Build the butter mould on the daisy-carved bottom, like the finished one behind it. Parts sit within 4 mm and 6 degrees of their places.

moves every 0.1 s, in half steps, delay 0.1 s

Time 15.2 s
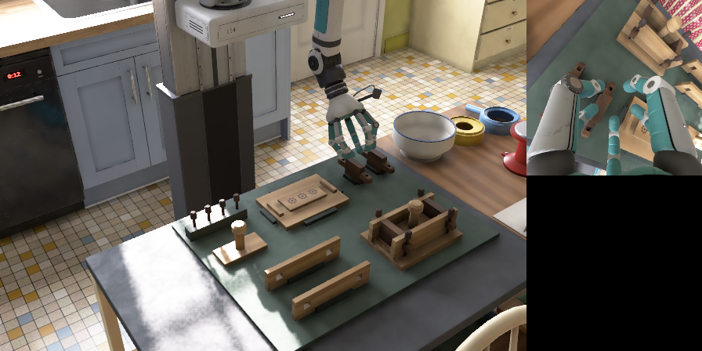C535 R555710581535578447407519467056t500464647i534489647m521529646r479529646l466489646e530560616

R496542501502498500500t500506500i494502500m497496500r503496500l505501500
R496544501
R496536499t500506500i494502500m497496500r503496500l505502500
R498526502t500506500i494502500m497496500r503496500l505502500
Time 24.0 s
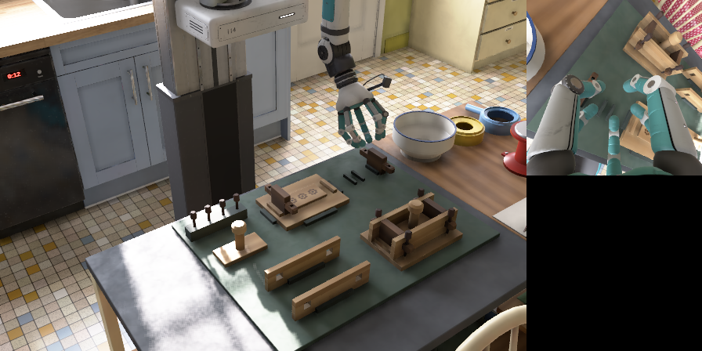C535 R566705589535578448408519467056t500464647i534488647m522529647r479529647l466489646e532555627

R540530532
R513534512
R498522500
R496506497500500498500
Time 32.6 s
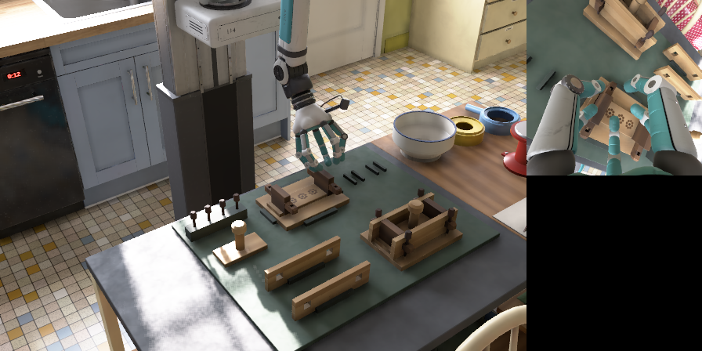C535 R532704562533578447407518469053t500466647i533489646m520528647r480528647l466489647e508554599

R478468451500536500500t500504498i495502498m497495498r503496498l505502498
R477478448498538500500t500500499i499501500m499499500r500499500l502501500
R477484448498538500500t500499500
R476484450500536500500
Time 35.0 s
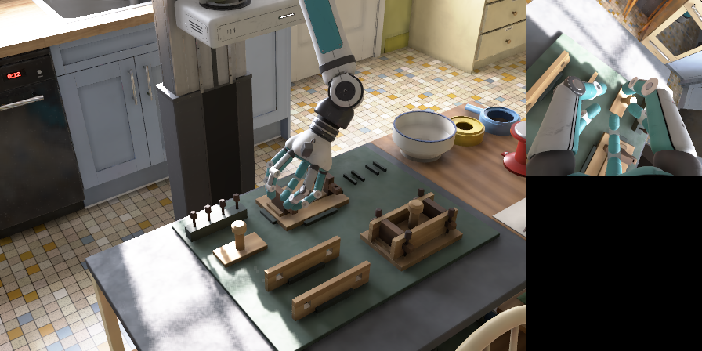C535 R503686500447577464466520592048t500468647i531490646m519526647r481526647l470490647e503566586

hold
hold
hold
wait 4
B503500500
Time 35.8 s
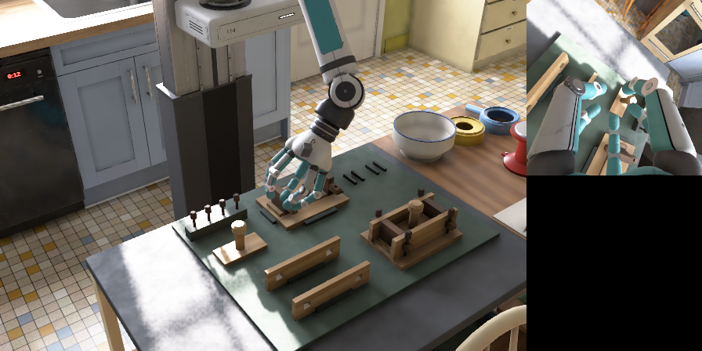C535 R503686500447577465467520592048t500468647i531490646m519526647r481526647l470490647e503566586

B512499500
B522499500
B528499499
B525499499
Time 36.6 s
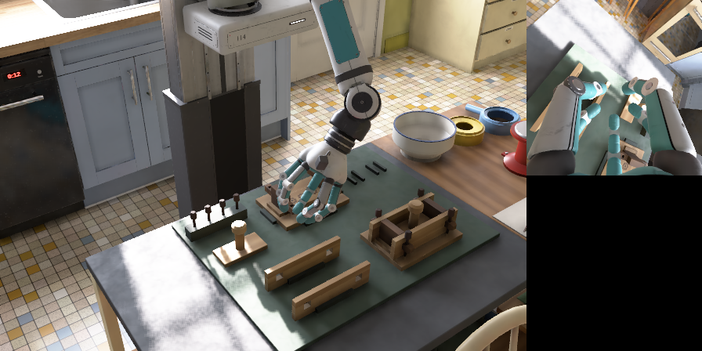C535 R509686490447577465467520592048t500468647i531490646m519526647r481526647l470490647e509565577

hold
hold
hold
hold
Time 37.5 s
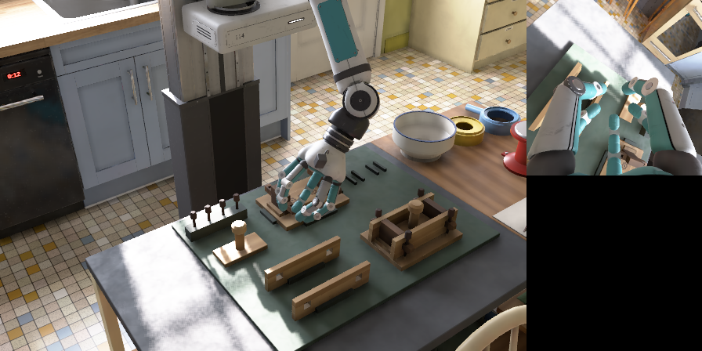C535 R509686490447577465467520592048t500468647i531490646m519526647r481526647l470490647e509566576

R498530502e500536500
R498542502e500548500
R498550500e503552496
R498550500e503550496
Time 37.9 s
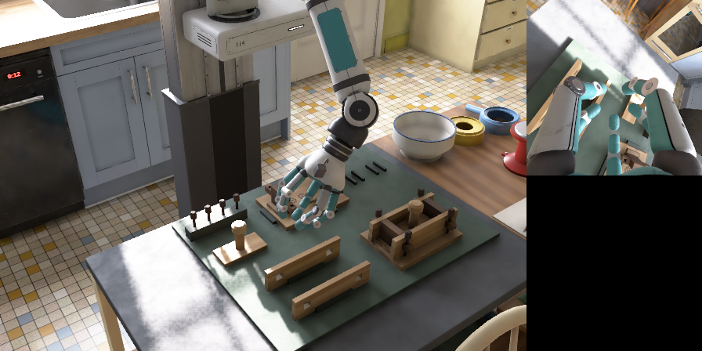C535 R509694490447577465467520592048t500468647i531490646m519526647r481526647l470490647e509575576

R498544502e502546498
R498540502e502544500
R500538502e500544500
R500540502e500544500
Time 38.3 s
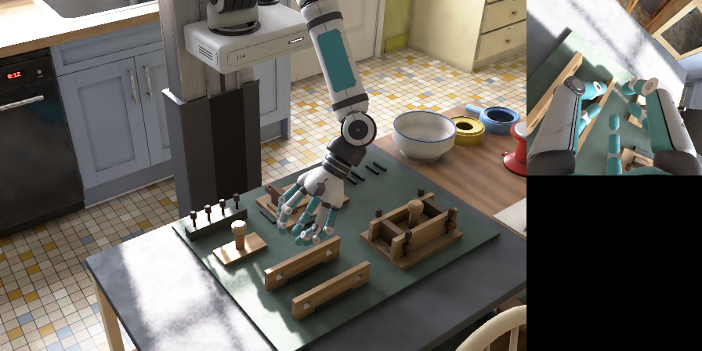C535 R509704490447577465467520592048t500468647i531490646m519526647r481526647l470490647e509582576

R498536502e500542500
R498524502e498532502
hold
hold
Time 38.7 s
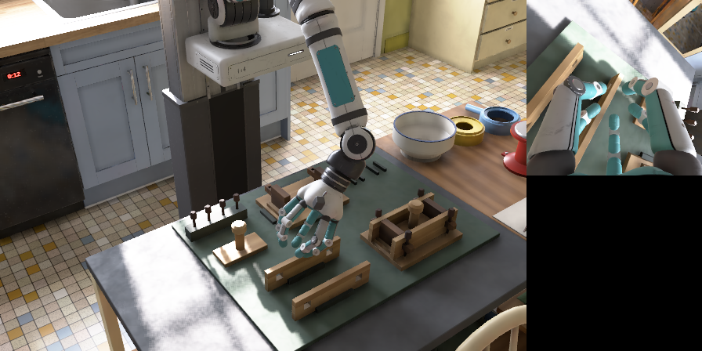C535 R509711490447577465467520592048t500468647i531490646m519526647r481526647l470490647e509591576

hold
R498502500
hold
R498502502
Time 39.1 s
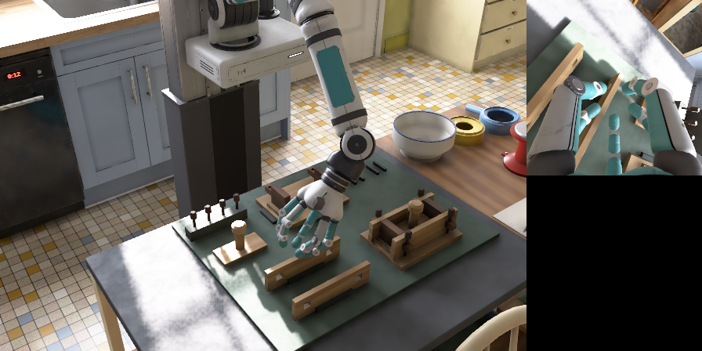C535 R509711490447577465467520592048t500468647i531490646m519526647r481526647l470490647e509591576

R498516502
R498530502
R498540500
R498542500t500502500i498500500m498498500r501499500l502501500
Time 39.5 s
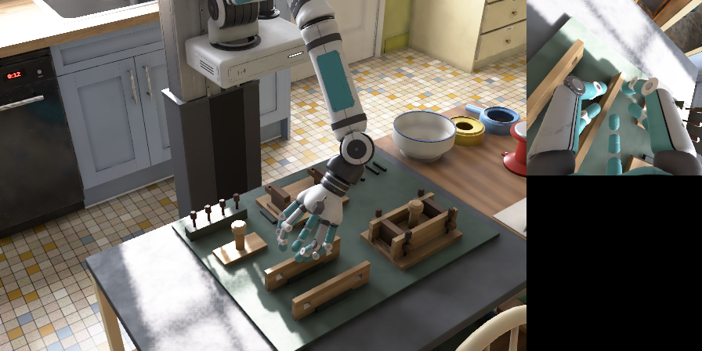C535 R509716490447577465467519592048t500468647i531490646m519526647r481526647l470490647e510595574

R498534502t500505500i495501500m497496500r503496500l505501500
R498522502m497495500
Rt500505500i495501500m497495500r503496500l505501500
Rt500505500i495502500m496495500r503496500l505502500
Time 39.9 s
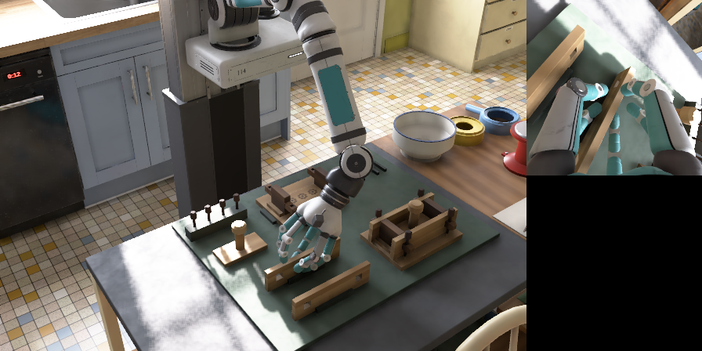C535 R509723490446577465467519592039t500472646i527491647m516522647r483523647l474491647e511599573

Rt500505500i495502500m496495500r503496500l505502500
Rt500505500i500501500m496495500r503496500l505502500
Rt500505500i501500500m496495500r503496500l505502500
Rt500505500m496495499r502498500l505502500
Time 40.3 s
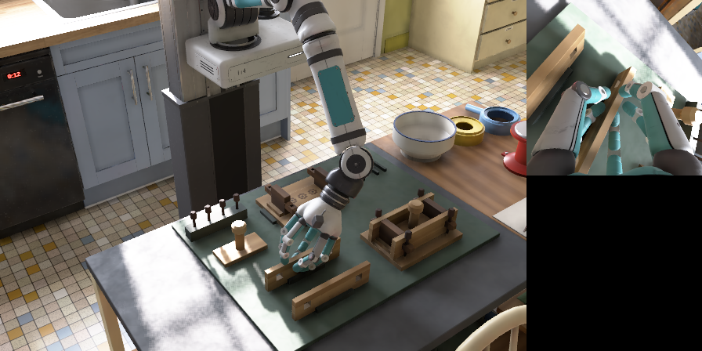C535 R509722490447577465467520592027t500478647i524492647m512516647r486519647l479493647e511599573

Rt500505500m496495499r500500499l500500499
Rt500505500m496495499r499500499
Rt500505500m497496500l499500499
Rt500505500m501500500
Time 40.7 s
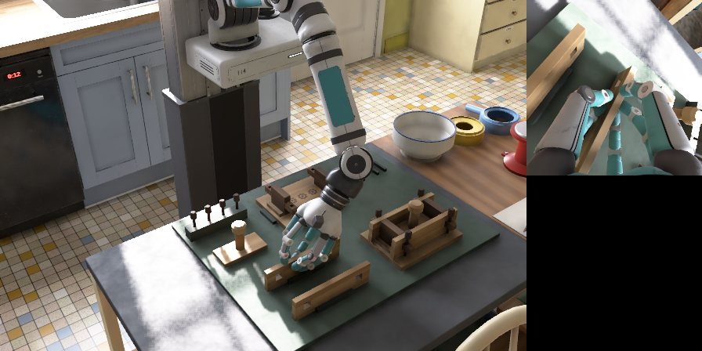C535 R509723490447577465467520592019t500484647i525492647m508512647r487519647l480493647e511599573

Rt500505500l500501500
Rt500502498i495501498m497495497r502497498l503502498
Rt500504496i491503496m493490494r505493496l508503496
R498486502i491503496
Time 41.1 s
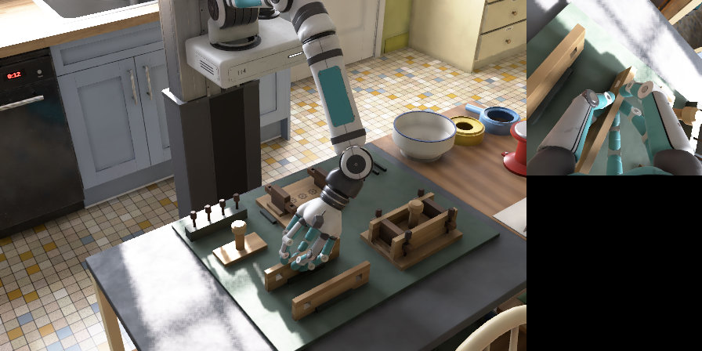C535 R509723490447577465467520592017t500488647i525492647m508512647r487519646l480493646e511599573

R500468502t500502499i495503498m496494497r501497499l503502499
R504454519t500503499i499501500m498494497l501503500
R510452546m497493496l501504499
R519466571t500504498i499500500m497492496r499497500
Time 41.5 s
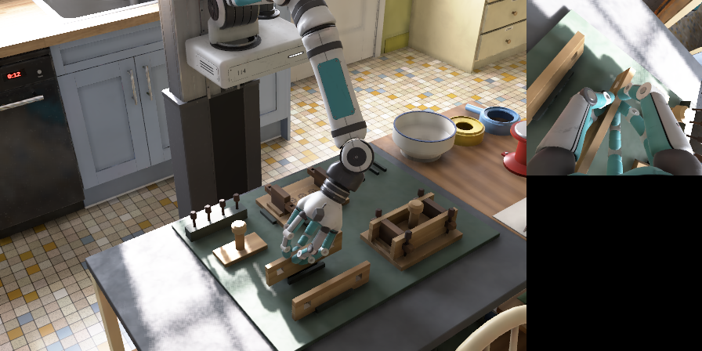C535 R509717491447577464467520592014t500487646i521494645m506511647r490516645l482492646e510594575

R525486588t500505497m497491495r500497499l503505498
R528496596i498501499r500496499
R527498598m497490495l503505498
R525498600m497491495
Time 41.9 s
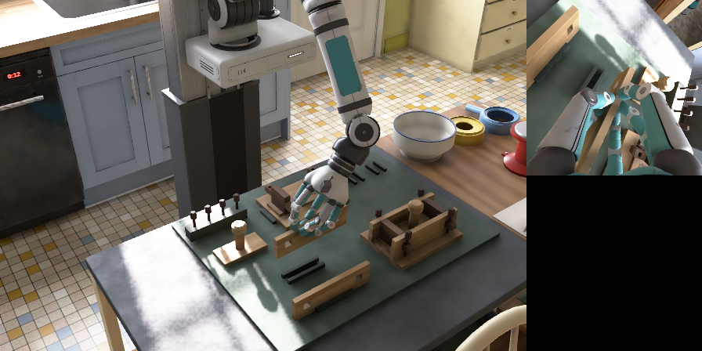C535 R515713511447577464467520592013t500487646i521493645m506511647r490516645l483493645e515582586

R525500598r499496499l503506498
R524504590
R522510582
R513518554
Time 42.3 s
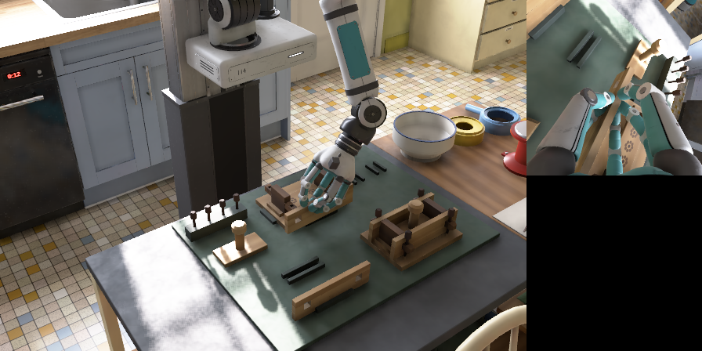C535 R520713530447577464467520592013t500488646i520493645m506511647r490516645l483493645e519578593

R505526523
R499522504i499501500m498490495r499495499l503506498
R498510500
hold
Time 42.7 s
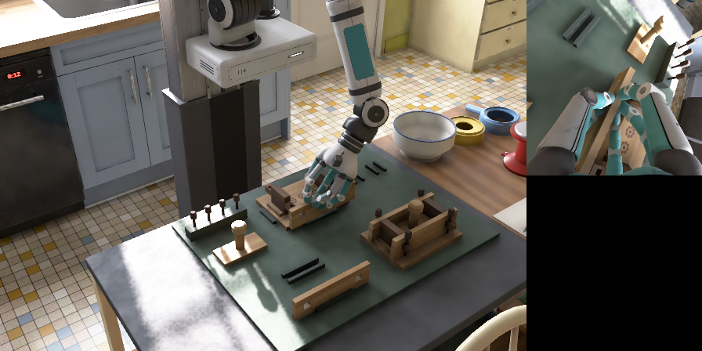C535 R523718537446577464467520592013t500487646i521493645m506510647r490516645l483493645e523580594

hold
hold
Rr498495499l503507498
hold
hold
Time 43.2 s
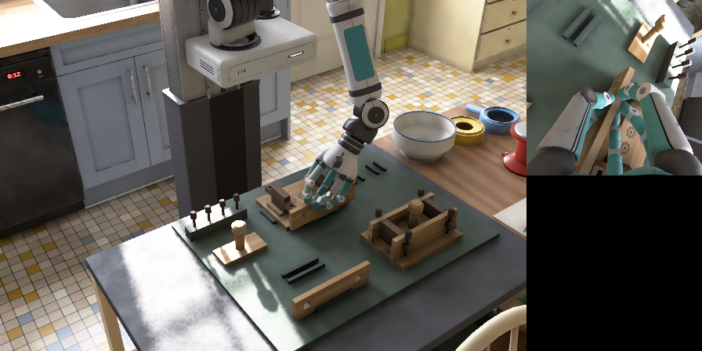C535 R523718537447577465467520592014t500487646i520493645m506510647r489516646l482494646e523580594

R496500501497502504500i500501500m498489495r498494498
R492500503495502505500
R491500507496502503500
R490498511
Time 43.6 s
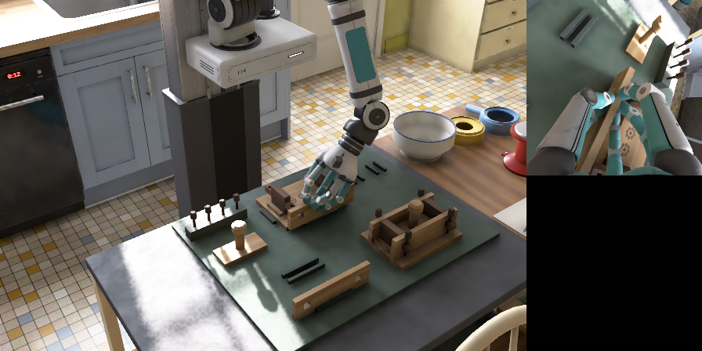C535 R522719537444574463468521592013t500487646i521493645m506510647r489516645l483493646e524581594

R488498515
R486498516
R485498518
R485498518
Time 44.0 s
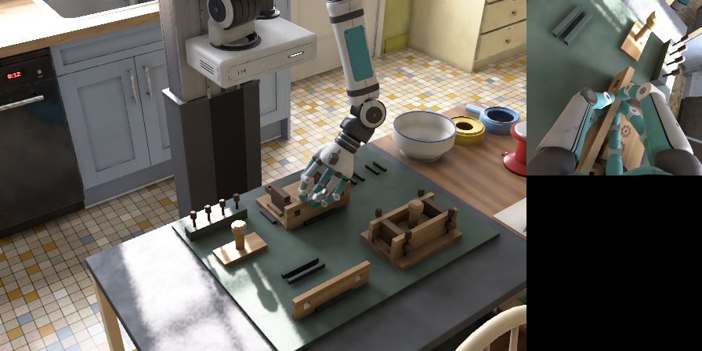C535 R520718540444574463468521592013t500487646i521494645m506510647r489516645l483493646e523580595

R485498518
R485498518
R487498519
R488500515t500504498m498492496r499496499l502505498
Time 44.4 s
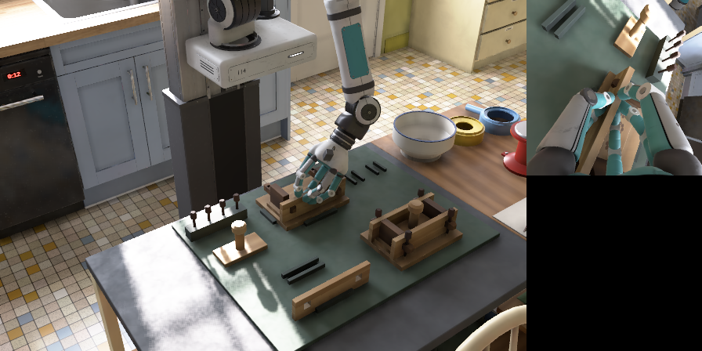C535 R517718545444574463468521592013t500487646i521494646m507510647r489516645l483493646e523578596

Rt500501500m499497499r499499500l501502500
Rt500499500i501500500m500501500r499500500l499500500
Rr499501500
R498498502m501501500l499500500
Rt500499500i502499500r499501500l498500500
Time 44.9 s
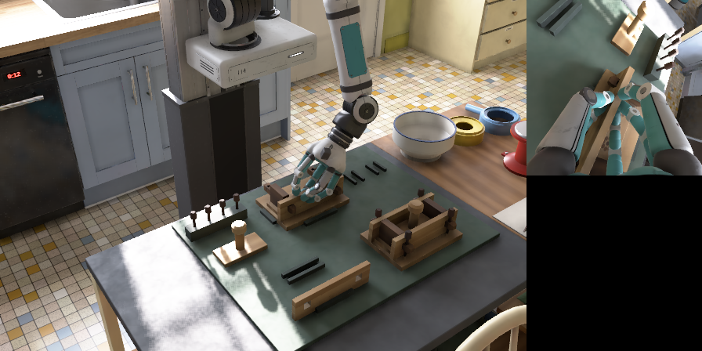C535 R516719546444574463468521592017t500486646i522494646m507512647r489518646l482492646e523578597

Rt500497500i504498500m503502500r497502500l496500500
Rt500491500i507497500m505506499r494506500l492499500
Rt500487500i510496501m509511499r492508501l489498500
Rm508510500r494507501
Rt500494500r497504501l496499501
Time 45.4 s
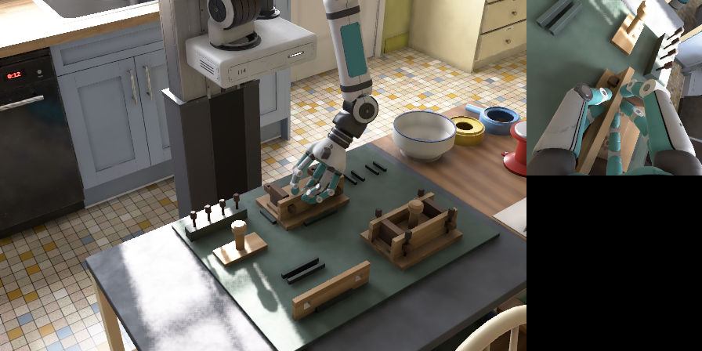C535 R516719546444574463468521592031t500478646i528491646m511517646r484522646l475492646e523578597

Ri501500500r499501500
Ri499500500r501499500l502500500
Ri498501500r501498500l502501500
Ri497501500r502498500
Ri497501500
Ri497501500
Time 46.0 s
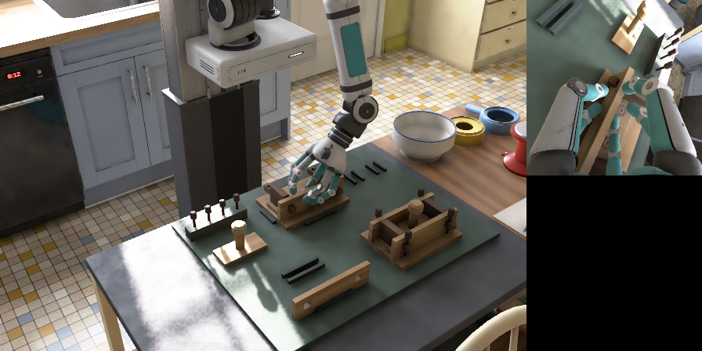C535 R516719546444574463468521592042t500472646i529490646m517523647r483524646l472491647e523578597

R498496500t500497500i500500501m502502499r499501500l498499500
R498480500t500495500i502499500m503503499r498503500l496499500
R496460499i503499500m502503500
R496438499r498502500l498499500
R497426494t500501500i501500500m500500501r499500500l500499500
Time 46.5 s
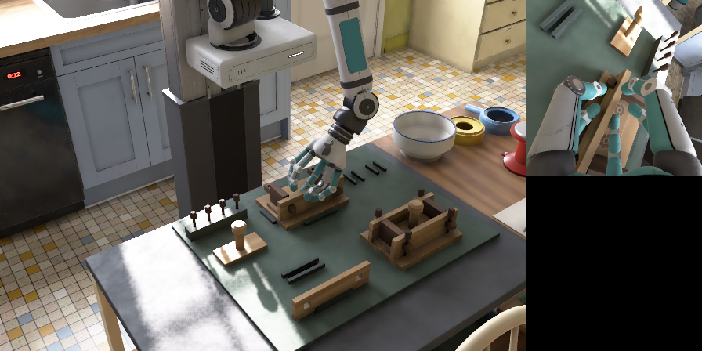C535 R516713546444574463468521592049t500467646i531490647m519526646r481526646l469490647e519573600

R501438460i499500500r500499500l501500500
R504462422
R507484400
R506498396
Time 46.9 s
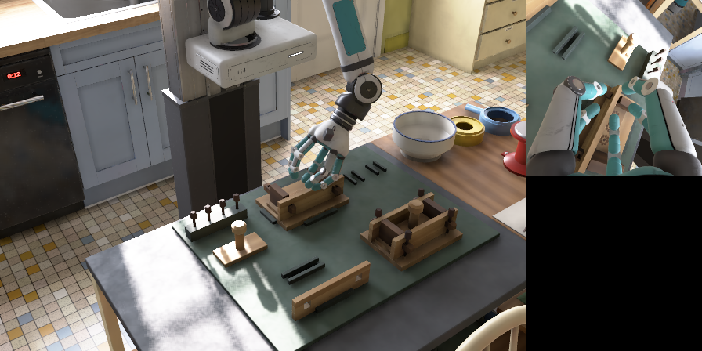C535 R517702534444574464468521592048t500468646i530490647m519526647r481526646l470490646e515571598

R506502396500498500500
R506502396
R508502396
R508504396
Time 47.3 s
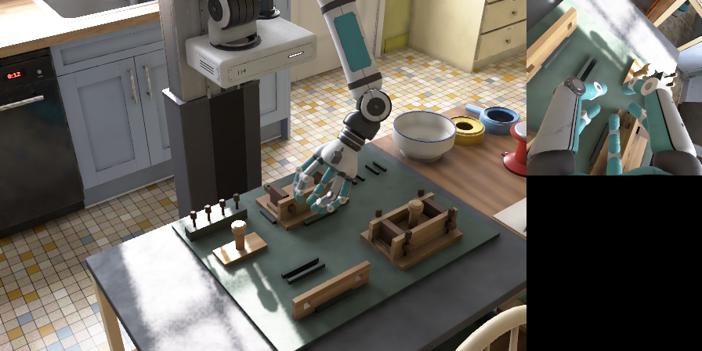C535 R519703511444575464468520592048t500468646i530490647m519526647r481526646l470490646e515581587

R506502394498498500500
R506502396
R508502396
R507504398
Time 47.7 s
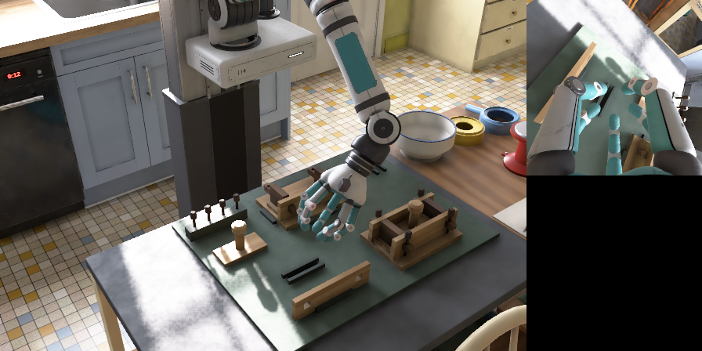C535 R521703488444574464467520592048t500468646i530490647m519526647r481526646l470490646e514594577

R506514408
R504522424
R504530458
R502532486498498500500
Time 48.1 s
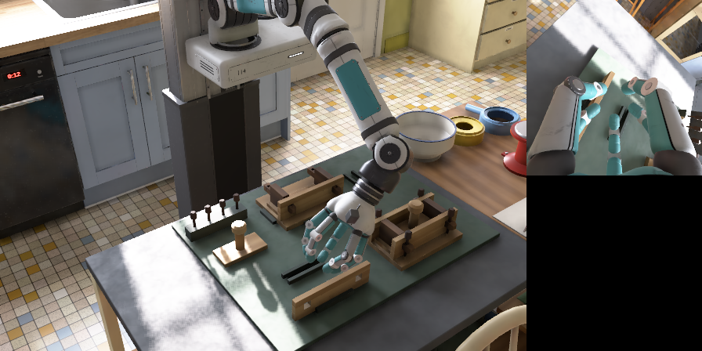C535 R522707469444575464467520592048t500468646i530490647m519526647r481526646l470490646e514611570

R500522502
hold
hold
hold
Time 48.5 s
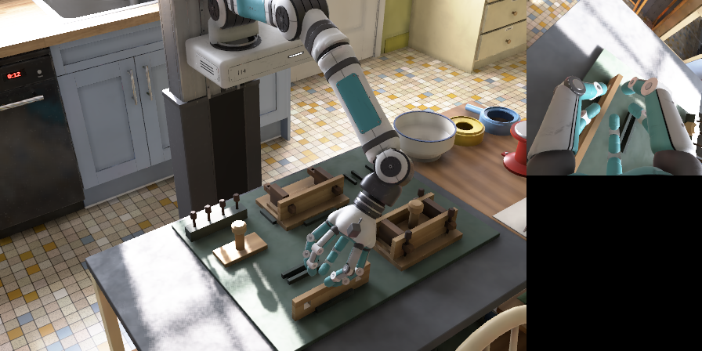C535 R522711469444574463466521592048t500468646i530490647m519526647r481526646l470490646e515613570

R498498500
hold
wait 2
R498514502
R498528502
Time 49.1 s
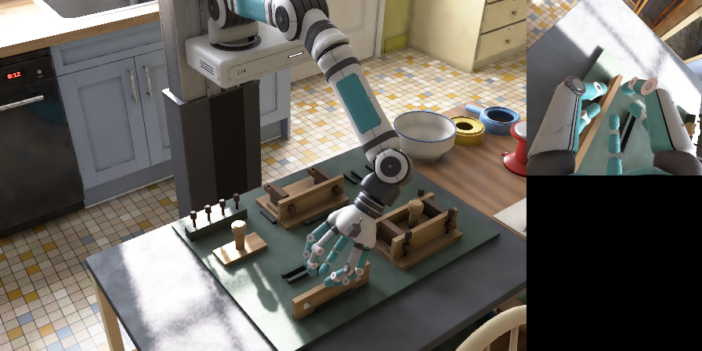C535 R522712469444574463466521592048t500468646i530490647m519526647r481526646l470490646e515614570

R498540502
R500540502t500501500i499501500m498498499r501499500l501501500
R498534502t500504500i495502500m496495499r503496500l504502500
R498522502
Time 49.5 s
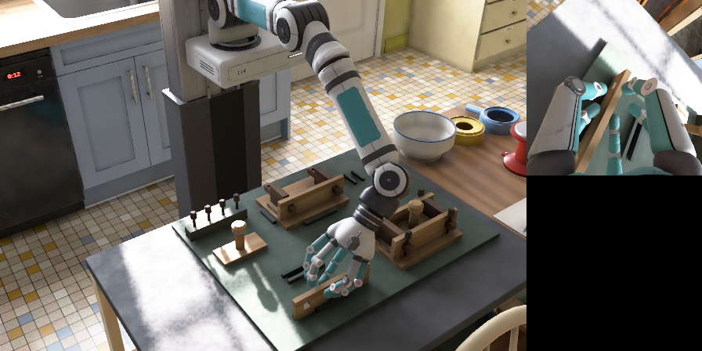C535 R522721469444574463466521592044t500470646i529491647m517524647r482525646l471491647e515621569

R498510502t500504500i495502500m497496500r503496500l505501500
Rt500504500i495502500m497496500r503496500l505501500
Rt500504500i495502500r503496500l505501500
Rt500504500i495501500m497496500r503496500l505502500
